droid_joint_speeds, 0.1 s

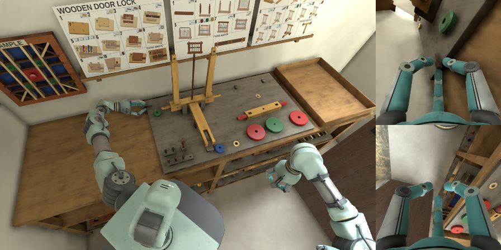R joints 97 45 -80 106 143 -128 63, 475 -229 986, 1 0 -100, 72 70 0, 28, tips 0 -22 147, 19 11 146, -19 11 146. L joints 60 70 -109 33 -1 89 94, 498 617 830, 77 -56 -32, -64 -61 -48, 22, tips 0 19 146, 17 -9 147, -16 -9 146. Torso joints 299. Base. Camera 34 -72 1780, 46 33 -83, 60 -80 2

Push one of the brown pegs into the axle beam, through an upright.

[0.00, 0.00, 0.00, 0.00, 0.00, 0.00, 0.00, 0.80, 0.000, 0.000, 0.000, 0.000, 0.000, 0.000, 0.000, 0.000, 0.000, 0.00, 0.00, 0.00, 0.00, 0.00, 0.00, 0.00, 0.89, 0.000, -0.026, -0.015, -0.036, 0.020, -0.020, 0.031, 0.021, -0.017, 0.000, 0.000, 0.000, 0.00]
